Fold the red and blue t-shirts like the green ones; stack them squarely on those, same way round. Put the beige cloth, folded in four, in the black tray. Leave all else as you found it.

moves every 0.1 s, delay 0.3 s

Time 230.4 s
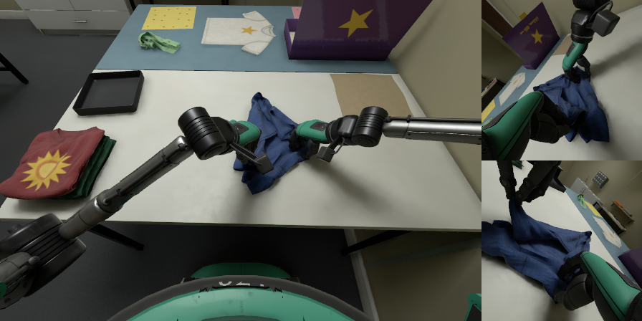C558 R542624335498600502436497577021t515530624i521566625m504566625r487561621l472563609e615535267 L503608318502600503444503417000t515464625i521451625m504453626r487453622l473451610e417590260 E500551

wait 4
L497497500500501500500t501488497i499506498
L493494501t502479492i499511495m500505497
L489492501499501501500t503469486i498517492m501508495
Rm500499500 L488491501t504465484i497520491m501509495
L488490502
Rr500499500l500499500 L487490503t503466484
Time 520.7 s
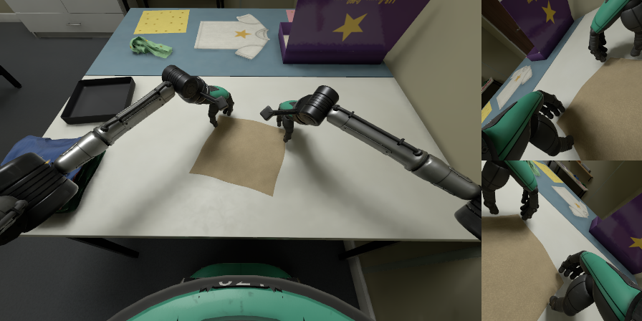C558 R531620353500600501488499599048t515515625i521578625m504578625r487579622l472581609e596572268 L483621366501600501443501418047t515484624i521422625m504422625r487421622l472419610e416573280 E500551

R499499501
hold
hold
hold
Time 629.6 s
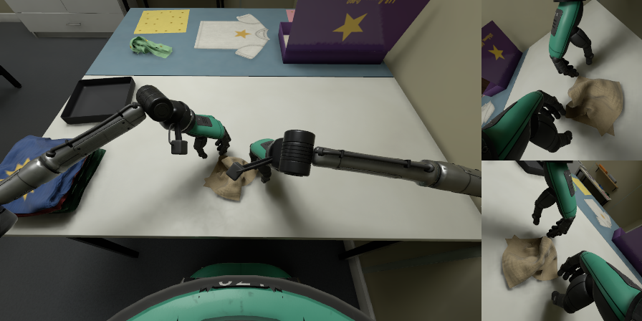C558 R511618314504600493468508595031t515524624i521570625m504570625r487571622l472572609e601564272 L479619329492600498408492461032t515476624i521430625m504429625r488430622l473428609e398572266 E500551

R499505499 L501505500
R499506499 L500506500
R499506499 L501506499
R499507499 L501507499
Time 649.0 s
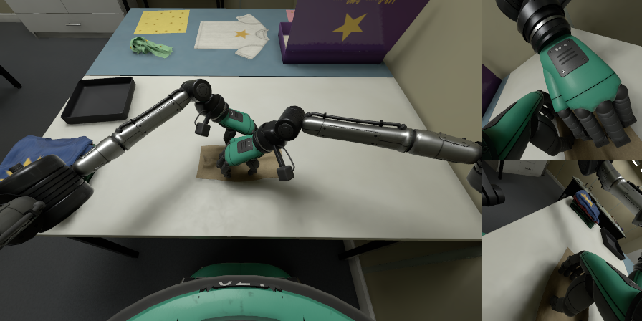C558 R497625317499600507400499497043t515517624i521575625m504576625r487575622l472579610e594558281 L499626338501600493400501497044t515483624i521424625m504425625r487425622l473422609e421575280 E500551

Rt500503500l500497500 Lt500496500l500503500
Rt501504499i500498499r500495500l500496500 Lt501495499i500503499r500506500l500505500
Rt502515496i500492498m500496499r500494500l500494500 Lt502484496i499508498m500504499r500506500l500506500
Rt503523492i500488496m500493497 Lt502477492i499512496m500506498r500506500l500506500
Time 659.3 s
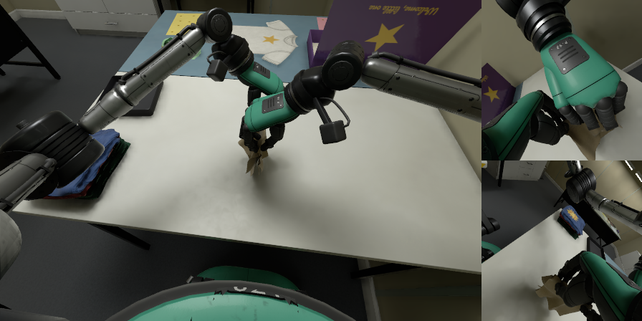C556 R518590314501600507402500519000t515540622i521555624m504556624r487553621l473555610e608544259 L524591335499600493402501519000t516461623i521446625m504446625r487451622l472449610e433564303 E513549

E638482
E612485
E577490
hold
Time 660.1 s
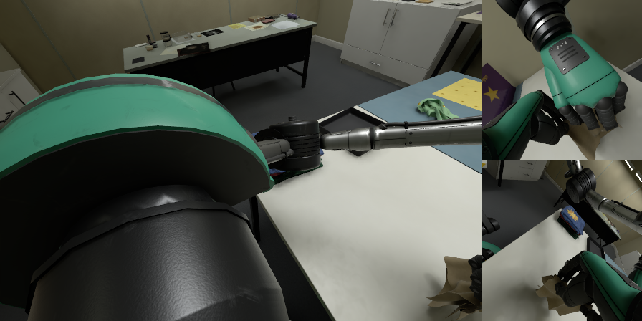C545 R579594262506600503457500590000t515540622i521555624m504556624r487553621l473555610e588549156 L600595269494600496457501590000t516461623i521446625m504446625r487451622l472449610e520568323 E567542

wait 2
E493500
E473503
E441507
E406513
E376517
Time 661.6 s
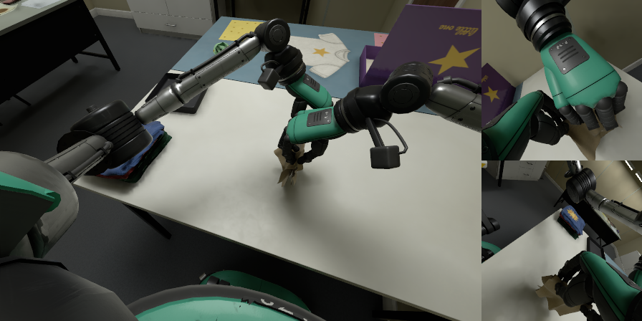C556 R520590313502600507402500522000t515540622i521555624m504556624r487553621l473555610e609544255 L527591334499600493402501522000t516461623i521446625m504446625r487451622l472449610e435564305 E515549

hold
hold
hold
hold
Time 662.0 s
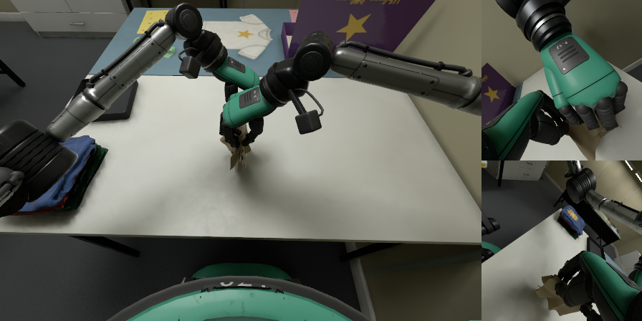C558 R498589317500600507400500497000t515540622i521555624m504556624r487553621l473555610e599544282 L500591338501600493400501497000t516461623i521446625m504446625r487451622l472449610e418564287 E500551

L500499500
R500496500 L500495500
R500491500 L500490500
R500486499e501492501 L500486499
R500484499e501491501 L500485499
R500482500e501491501 L500482500
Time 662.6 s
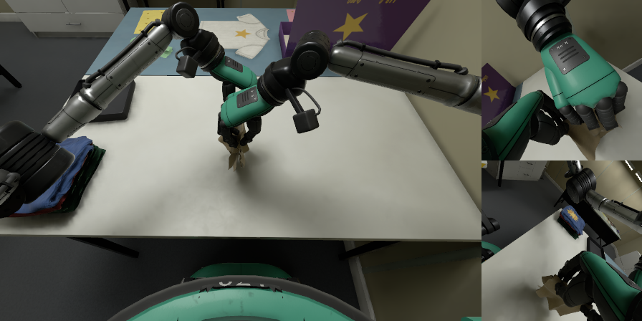C558 R498589317500600507400500497000t515540622i521555624m504556624r487553621l473555610e598544283 L499590338501600493400501496000t516461623i521446625m504446625r487451622l472449610e418563287 E500551

R500481500 L500481500
R499479500 L500479500
R499479500 L500479500
R500478500 L500478500
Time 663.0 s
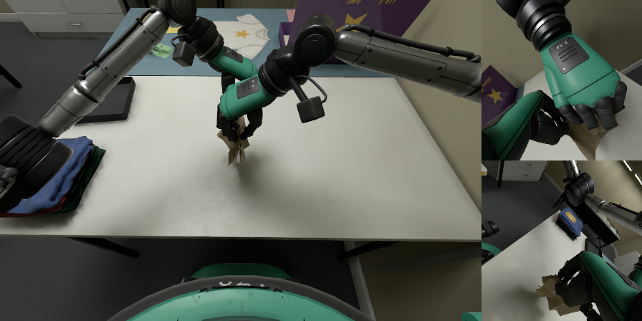C558 R498583317500600507400500497000t515540622i521555624m504556624r487553621l473555610e598541283 L499584338501600493400501496000t516461623i521446625m504446625r487451622l472449610e418561288 E500551

R500478500 L500479500
R500479500 L500479500e500488505
R500480500 L500480499
R500482500 L500481500
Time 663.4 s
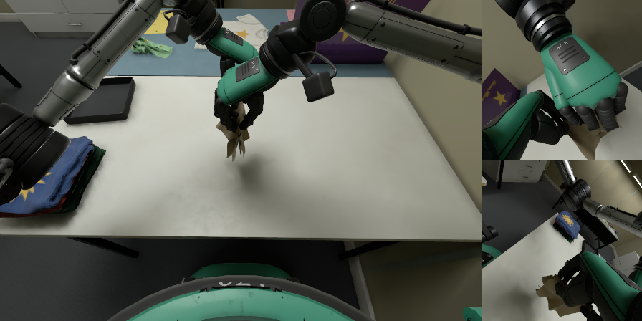C558 R497575317500600507400500496000t515540622i521555624m504556624r487553621l473555610e598538284 L499576338501600493400501496000t516461623i521446625m504446625r487451622l472449610e419558290 E500551

R500483500 L500483499
R500485500 L500485500
R500488500 L500489500
L500493500
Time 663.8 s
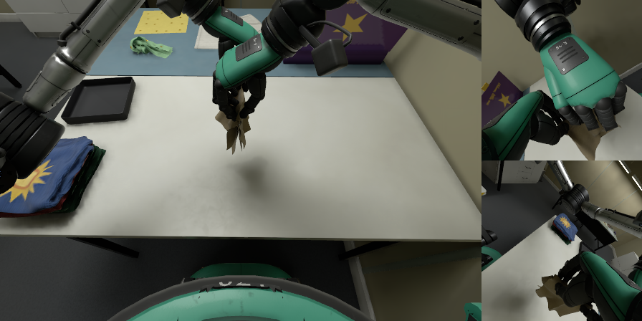C558 R497566317500600507400500497000t515540622i521555624m504556624r487553621l473555610e597534285 L499567338501600493400501496000t516461623i521446625m504446625r487451622l472449610e419553292 E500551

R500497500
hold
hold
R500500499
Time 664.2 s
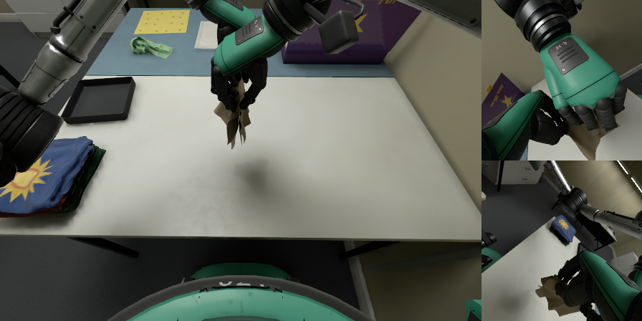C558 R497562317500600507400500496000t515540622i521555624m504556624r487553621l473555610e597533286 L499563338501600493400501496000t516461623i521446625m504446625r487451622l472449610e420552293 E500551

hold
R500500500500500501500
hold
B500503500
B499507500
B499513500
B498517500
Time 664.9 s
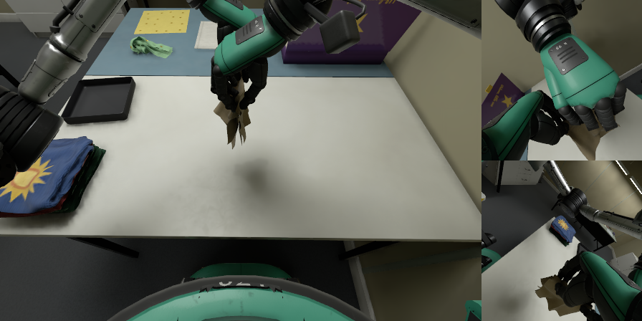C558 R497562317499600507400499496000t515540622i521555624m504556624r487553621l473555610e597533285 L499563338501600493400501496000t516461623i521446625m504446625r487451622l472449610e419552293 E500551

B498522500
B498527500
B498531500
B497535500
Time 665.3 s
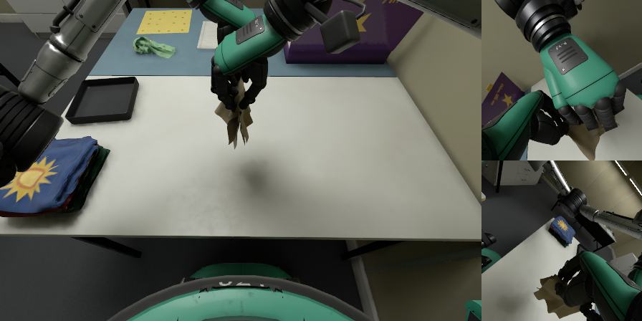C558 R497562317499600507400499496000t515540622i521555624m504556624r487553621l473555610e597533285 L499563338501600493400500496000t516461623i521446625m504446625r487451622l472449610e419552293 E500551

B496539500
B496544500
B496547501
B495551501
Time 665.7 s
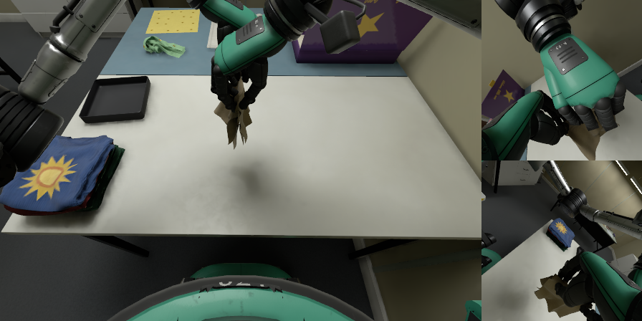C558 R497562317499600507400499496000t515540622i521555624m504556624r487553621l473555610e595533285 L499563338501600493400500496000t516461623i521446625m504446625r487451622l472449610e417551293 E500551

B495554500
B495557500
B495559500
B494562501
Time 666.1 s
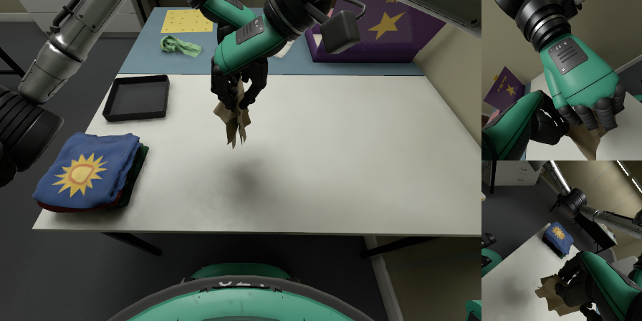C558 R497562317499600507400499496000t515540622i521555624m504556624r487553621l473555610e594533285 L499563338501600493400500496000t516461623i521446625m504446625r487451622l472449610e417551293 E500551

B494564500
B494565500
B494567500
B494568501
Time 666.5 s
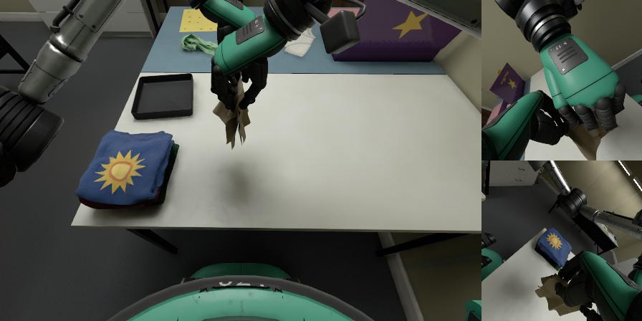C558 R497562317499600507400499496000t515540622i521555624m504556624r487553621l473555610e597533285 L499563338501600493400500496000t516461623i521446625m504446625r487451622l472449610e419552293 E500551

B494569501
B494569500
B494569500
B494568500
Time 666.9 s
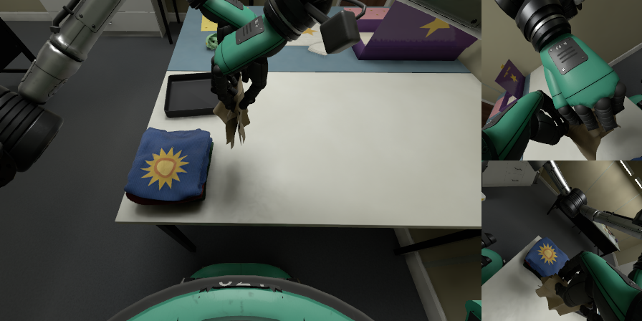C558 R497562317499600507400499496000t515540622i521555624m504556624r487553621l473555610e597533285 L499563338501600493400501496000t516461623i521446625m504446625r487451622l472449610e419552293 E500551

B494567501
B494567500
B494566500
B494564500
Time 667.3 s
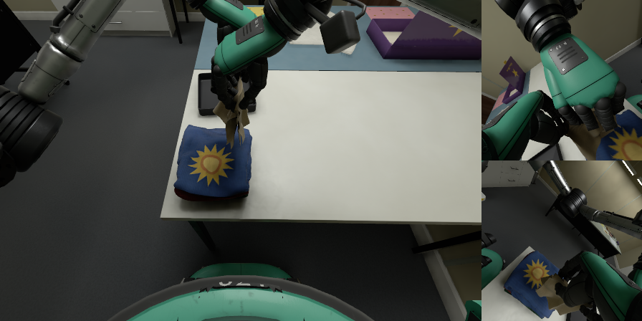C558 R497562317499600507400499496000t515540622i521555624m504556624r487553621l473555610e597533285 L499563338501600493400501496000t516461623i521446625m504446625r487451622l472449610e420552293 E500551

B494561501
B495559501
B495556500
B495553500
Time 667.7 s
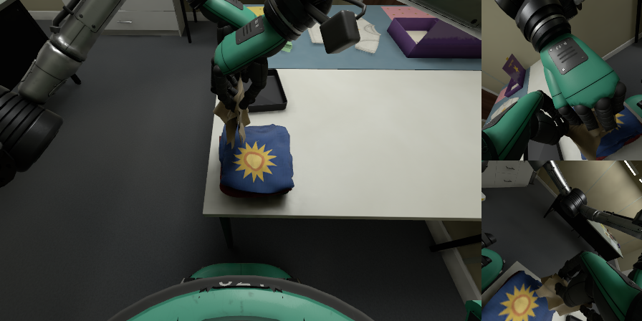C558 R497562317499600507400499496000t515540622i521555624m504556624r487553621l473555610e597533285 L499563338501600493400501496000t516461623i521446625m504446625r487451622l472449610e420552293 E500551

B495550500
B496547501
B497543500
B497539500
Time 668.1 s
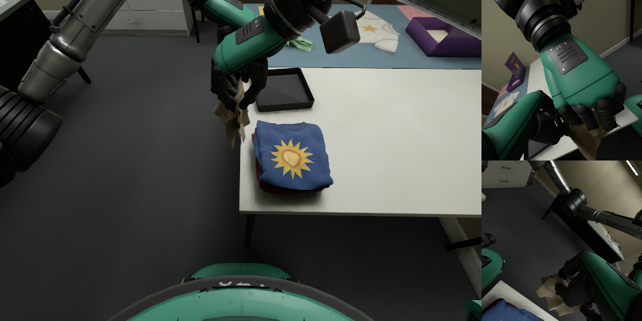C558 R497562317499600507400499496000t515540622i521555624m504556624r487553621l473555610e595533285 L499563338501600493400501496000t516461623i521446625m504446625r487451622l472449610e417552293 E500551

B497535500
B497531500
B497526500
B498521500
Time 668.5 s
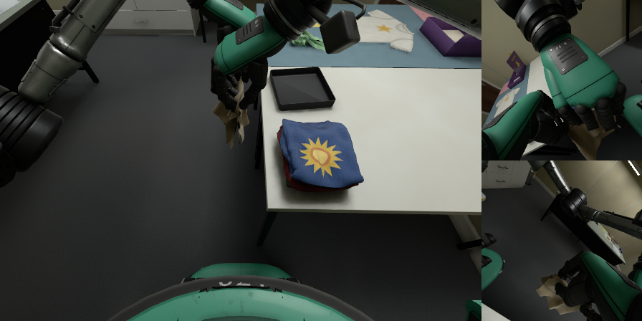C558 R498562317499600507400499496000t515540622i521555624m504556624r487553621l473555610e596533285 L499563338501600493400501496000t516461623i521446625m504446625r487451622l472449610e418552293 E500551

B499516501
B499512500
B499507500
hold
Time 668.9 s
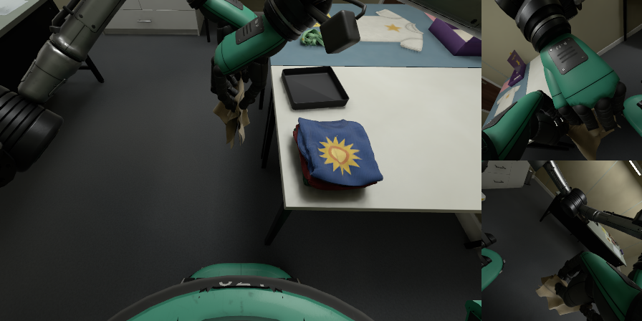C558 R498562317499600507400500496000t515540622i521555624m504556624r487553621l473555610e598533286 L499563338501600493400501496000t516461623i521446625m504446625r487451622l472449610e420552293 E500551

hold
hold
hold
hold
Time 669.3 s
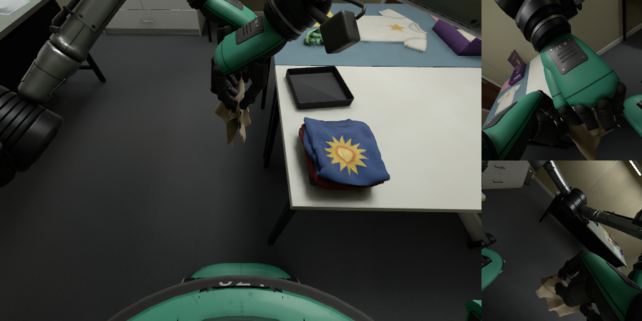C558 R498562317499600507400500496000t515540622i521555624m504556624r487553621l473555610e597533285 L499563338501600493400501496000t516461623i521446625m504446625r487451622l472449610e420552293 E500551

hold
hold
hold
hold
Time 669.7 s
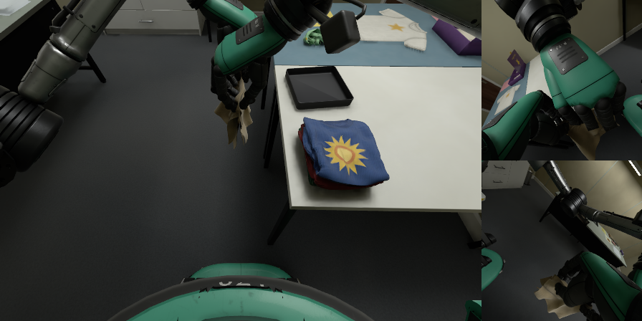C558 R497562317499600507400499496000t515540622i521555624m504556624r487553621l473555610e597533285 L499563338501600493400501496000t516461623i521446625m504446625r487451622l472449610e420552293 E500551

hold
hold
hold
hold
